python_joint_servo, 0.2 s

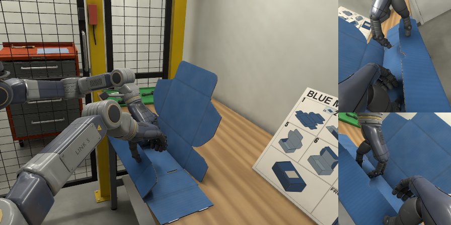R joints 39 92 -79 97 73 -55 27, 557 -50 909, 18 13 -97, 79 57 22, 50, tips 17 16 125, 21 81 125, 4 81 125, -12 82 122, -28 83 109. L joints 35 81 -68 81 86 -73 -15, 561 92 866, 1 -1 -100, -56 83 -1, 27, tips 13 -27 123, 21 -68 124, 4 -70 125, -13 -72 122, -27 -74 109. Torso joints 403. Base. Camera 453 -671 1321, 24 88 -40, 97 -24 6
right.servo_j([0.684, 1.608, -1.378, 1.691, 1.269, -0.957, 0.471])
right.gripper.move(0.050)
right.move_thumb(0.017, 0.016, 0.125)
right.move_index(0.021, 0.081, 0.125)
right.move_middle(0.004, 0.081, 0.125)
right.move_ring(-0.012, 0.082, 0.122)
right.move_little(-0.028, 0.083, 0.109)
left.servo_j([0.618, 1.407, -1.189, 1.411, 1.494, -1.276, -0.258])
left.gripper.move(0.027)
left.move_thumb(0.013, -0.027, 0.123)
left.move_index(0.021, -0.068, 0.124)
left.move_middle(0.004, -0.070, 0.125)
left.move_ring(-0.013, -0.072, 0.122)
left.move_little(-0.027, -0.074, 0.109)
torso.move(0.403)
base.move(0.000, 0.000, 0.000)

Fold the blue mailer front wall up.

right.servo_j([0.757, 1.648, -1.335, 1.786, 1.327, -0.977, 0.480])
right.gripper.move(0.047)
right.move_thumb(0.017, 0.019, 0.124)
right.move_ring(-0.012, 0.081, 0.122)
left.servo_j([0.621, 1.390, -1.206, 1.413, 1.484, -1.271, -0.261])
left.gripper.move(0.032)
left.move_thumb(0.015, -0.024, 0.124)
left.move_index(0.021, -0.071, 0.125)
left.move_ring(-0.013, -0.071, 0.122)
left.move_little(-0.027, -0.073, 0.109)
torso.move(0.401)
